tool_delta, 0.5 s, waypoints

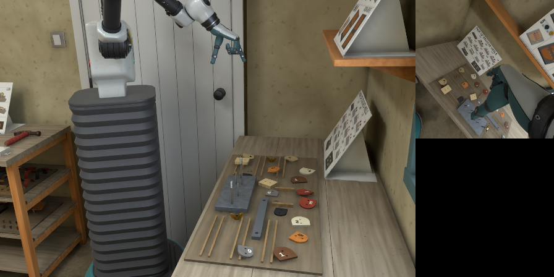R 69 223 1542, 0 100 0, 99 0 14, 72, tips 15 -12 123, 15 106 124, 6 44 75, -10 41 66, -21 39 60. Base. Camera 1486, -1 32 95, 100 4 0

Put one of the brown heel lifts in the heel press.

R500500500500500500499t500500500i500500500m500500500r500500500l501500501 B496419499
